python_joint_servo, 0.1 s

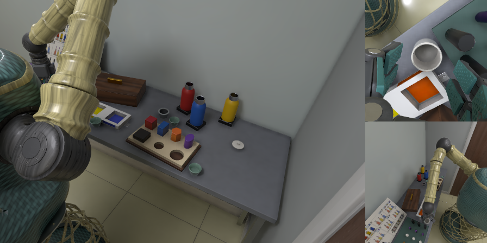R joints 130 -16 64 107 -55 -48 -32, 427 334 108, 1 2 -100, 73 68 2, 74. Torso joints 635. Base. Camera -137 -627 765, 71 32 -63, 48 -87 10
arm.servo_j([2.267, -0.276, 1.117, 1.867, -0.965, -0.844, -0.565])
arm.gripper.move(0.074)
torso.move(0.635)
base.move(0.000, 0.000, 0.000)

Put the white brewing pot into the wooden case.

arm.servo_j([2.257, -0.287, 1.100, 1.865, -0.975, -0.827, -0.562])
